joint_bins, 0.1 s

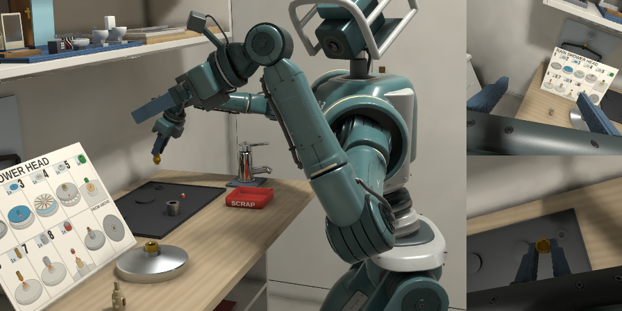R joints 69 60 -58 80 -120 77 37, 599 -464 149, 47 -17 -87, -35 -94 0, 20. L joints 24 75 37 115 -92 89 13, 402 436 446, 88 -17 -44, -17 -98 3, 110. Torso joints 371. Base. Camera 201 1369 606, 8 -96 -25, -100 -7 -4

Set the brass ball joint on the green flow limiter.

129 127 128 141 128 133 132 0 128 128 128 128 128 128 128 255 128 128 128 128
